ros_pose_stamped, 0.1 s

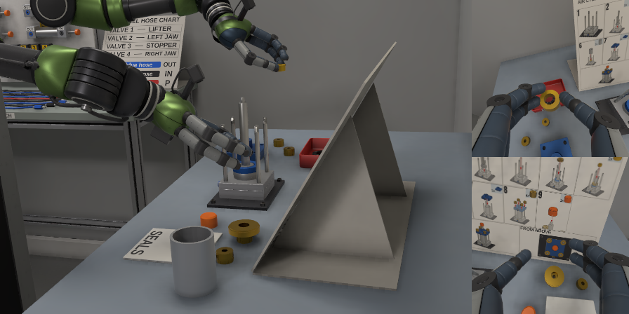R 580 -180 136, 87 1 -50, 11 -98 17, 55, tips 0 -37 146, 12 35 146, -12 35 146. L 551 221 217, 82 -7 -57, -23 -95 -21, 22, tips 0 21 146, 12 -15 146, -12 -21 147. Base. Camera 836 -1016 387, -29 92 -28, 96 28 -5
right_pose: {position: {x: 0.5800, y: -0.1804, z: 0.1363}, orientation: {x: 0.861, y: 0.093, z: 0.498, w: 0.046}}
right_gripper: {position: 0.0545}
right_thumb: {thumb_x: 0.0000, thumb_y: -0.0365, thumb_z: 0.1456}
right_index: {index_x: 0.0115, index_y: 0.0347, index_z: 0.1462}
right_middle: {middle_x: -0.0115, middle_y: 0.0355, middle_z: 0.1462}
left_pose: {position: {x: 0.5509, y: 0.2206, z: 0.2167}, orientation: {x: -0.873, y: 0.155, z: -0.461, w: 0.041}}
left_gripper: {position: 0.0220}
left_thumb: {thumb_x: 0.0000, thumb_y: 0.0212, thumb_z: 0.1456}
left_index: {index_x: 0.0115, index_y: -0.0151, index_z: 0.1458}
left_middle: {middle_x: -0.0115, middle_y: -0.0207, middle_z: 0.1469}
base: {forward: 0.0000, left: 0.0000, turn_left: 0.000}

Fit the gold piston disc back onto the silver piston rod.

right_pose: {position: {x: 0.5839, y: -0.1983, z: 0.0820}, orientation: {x: 0.862, y: 0.089, z: 0.496, w: 0.048}}
right_gripper: {position: 0.0549}
right_thumb: {thumb_x: 0.0000, thumb_y: -0.0368, thumb_z: 0.1456}
right_index: {index_x: 0.0115, index_y: 0.0344, index_z: 0.1462}
right_middle: {middle_x: -0.0115, middle_y: 0.0356, middle_z: 0.1461}
left_pose: {position: {x: 0.5508, y: 0.2205, z: 0.2167}, orientation: {x: -0.873, y: 0.155, z: -0.461, w: 0.041}}
left_gripper: {position: 0.0071}
left_thumb: {thumb_x: 0.0000, thumb_y: 0.0178, thumb_z: 0.1443}
left_index: {index_x: 0.0115, index_y: -0.0150, index_z: 0.1459}
left_middle: {middle_x: -0.0115, middle_y: -0.0158, middle_z: 0.1450}
base: {forward: 0.0001, left: 0.0000, turn_left: 0.000}
